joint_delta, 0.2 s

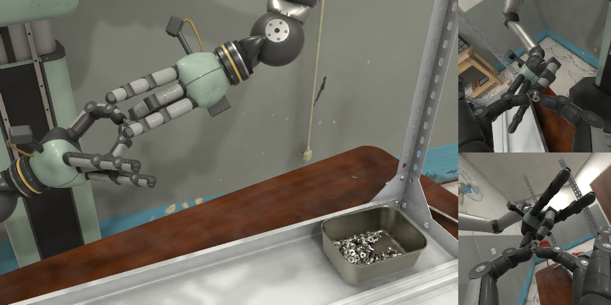R joints 45 37 -109 106 49 28 160, 409 81 985, 27 86 43, 94 -14 -32, 4, tips 0 -13 129, 23 96 135, 0 9 130, -23 96 135. L joints 67 62 -77 112 -49 42 100, 413 90 990, -28 -86 -42, -74 47 -47, 15, tips 0 17 129, 23 -102 129, 0 -16 130, -23 -99 132. Torso joints 726. Camera 990 -105 1313, -72 44 -54, 53 85 0

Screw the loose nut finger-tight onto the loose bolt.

R500500500500500500500496t500501499i500500500m500498499r500500500 L500500500500500500499492t500495500i500501501m500504500r500497497
